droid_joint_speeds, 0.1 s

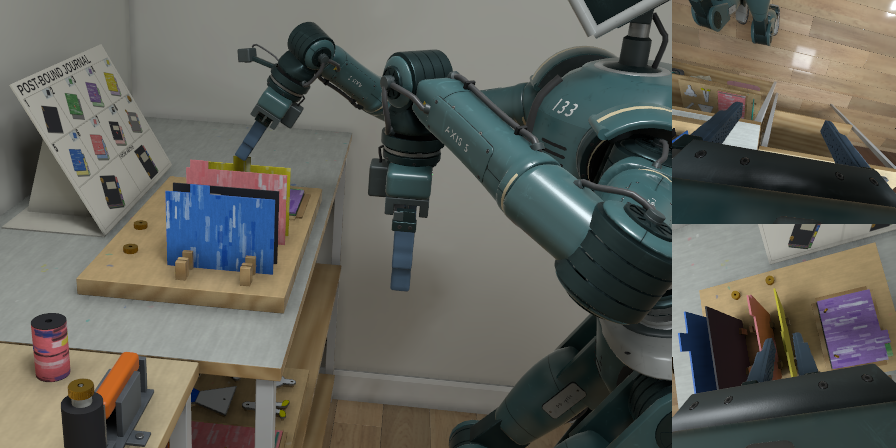R joints 73 22 -50 88 -134 101 45, 604 -129 181, 50 1 -86, 2 -100 0, 26. L joints 103 77 -78 127 109 -107 54, 320 305 201, -1 -2 -100, 0 100 -2, 110. Torso joints 353. Base. Camera 315 1182 586, 9 -92 -37, -99 -12 5

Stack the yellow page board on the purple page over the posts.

[-0.17, 0.04, -0.09, -0.01, -0.10, -0.21, 0.01, 0.76, 0.00, 0.01, 0.00, 0.00, 0.00, 0.00, -0.02, 0.00, 0.001, 0.000, 0.000, 0.00]
